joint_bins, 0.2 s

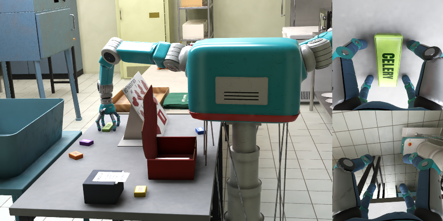R joints 92 44 -98 102 94 -66 -61, 434 -138 130, 0 0 -100, -71 70 1, 74, tips 0 -44 123, 44 0 123, 0 44 123, -44 0 123. L joints 52 92 -108 69 130 -42 -71, 285 711 12, 1 0 -100, -78 62 0, 91, tips 0 52 123, 54 0 122, 0 -52 123, -53 0 123. Torso joints 486. Base. Camera -1742 -154 714, 93 25 -28, 25 -97 -4

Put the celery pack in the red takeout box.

128 128 128 128 128 128 128 152 128 128 128 128 128 128 128 128 128 128 128 128 128 128 128 128 128 128 128 170 128 128 128 127 128 128 128 130 128 129 128 128 128 128 128 128
